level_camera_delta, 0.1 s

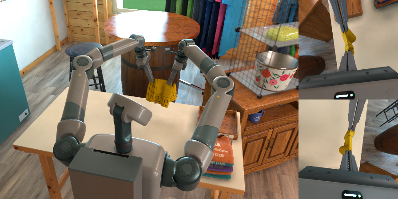R 138 798 1402, -28 94 17, 24 -10 97, 3. L 31 797 1427, 33 94 3, -23 11 -97, 3. Base. Camera 1045, 1 55 83, 100 -2 0

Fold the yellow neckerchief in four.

R501500500500500500503 L500500500500500500497 B500437500
